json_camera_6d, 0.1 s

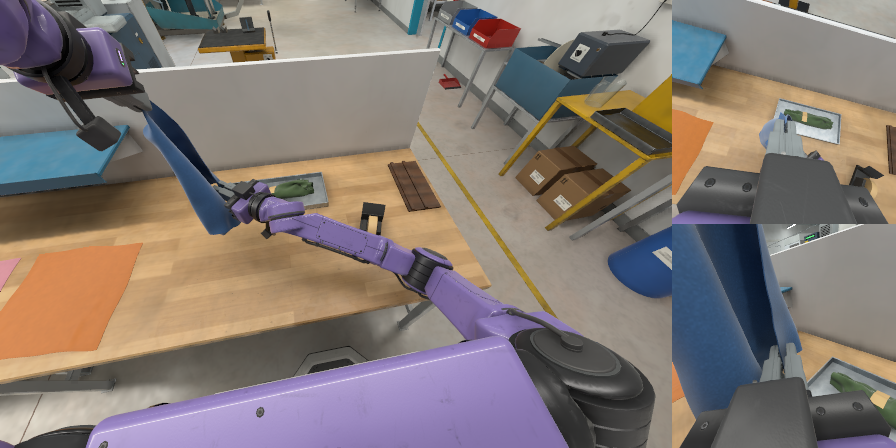R -285 -88 561, -86 -35 36, 50 -71 49, 8. L -313 -196 353, -19 -15 97, 96 -22 15, 3. Base. Head -10 55. Camera 622, 0 -57 -82
{"right": {"position": [-0.285, -0.088, 0.561], "rotation": [-0.080, -0.605, -0.792, 0.497, -0.713, 0.494], "gripper": 0.008}, "left": {"position": [-0.313, -0.196, 0.353], "rotation": [-0.186, -0.965, -0.185, 0.964, -0.215, 0.154], "gripper": 0.003}, "base": [0.000, 0.000, 0.000], "head": [-0.173, 0.960]}

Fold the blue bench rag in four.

{"right": {"position": [-0.285, -0.088, 0.561], "rotation": [-0.079, -0.605, -0.793, 0.497, -0.713, 0.494], "gripper": 0.004}, "left": {"position": [-0.313, -0.196, 0.353], "rotation": [-0.186, -0.965, -0.185, 0.964, -0.216, 0.154], "gripper": 0.005}, "base": [0.000, 0.000, 0.000], "head": [-0.173, 0.960]}
